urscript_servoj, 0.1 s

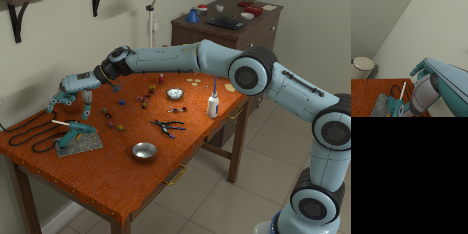R joints -47 2 61 44 -118 -41 96, 699 685 150, 5 37 -93, -5 93 37, 67, tips 18 -2 148, 18 113 149, 8 52 88, -12 48 78, -25 46 71. Camera -360 583 803, 81 -21 -54, -22 -97 4
servoj([-0.8130, 0.0350, 1.0664, 0.7675, -2.0677, -0.7186, 1.6720])
rq_move(106)
set_thumb([0.018, -0.002, 0.148])
set_index([0.018, 0.113, 0.149])
set_middle([0.008, 0.052, 0.088])
set_ring([-0.012, 0.048, 0.078])
set_little([-0.025, 0.046, 0.071])

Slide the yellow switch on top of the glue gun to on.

servoj([-0.7885, 0.1823, 0.9512, 0.6943, -2.1435, -0.9029, 1.6887])
